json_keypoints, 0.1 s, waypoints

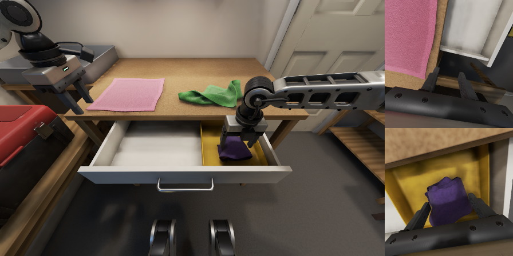R 390 -156 49, 1 0 -100, 1 -100 0, 90. L 436 330 188, 0 0 -100, -100 0 0, 45. Base. Head 0 47. Camera 120 0 423, 68 0 -73, 0 -100 0
{"right": {"points": [388.8, -156.0, 169.0, 388.9, -101.3, 48.9, 390.3, -211.0, 49.1]}, "left": {"points": [436.0, 330.1, 308.1, 403.4, 330.0, 188.1, 468.2, 330.3, 188.0]}, "base": [0.0, 0.0, 0.000], "head": [0.000, 0.820]}

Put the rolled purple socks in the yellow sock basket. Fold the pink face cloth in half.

{"right": {"points": [389.6, -155.7, 202.8, 388.5, -101.4, 82.6, 390.2, -211.1, 83.1]}, "left": {"points": [459.5, 339.3, 309.0, 427.7, 338.8, 188.8, 492.5, 339.4, 189.2]}, "base": [-0.3, 0.0, 0.000]}
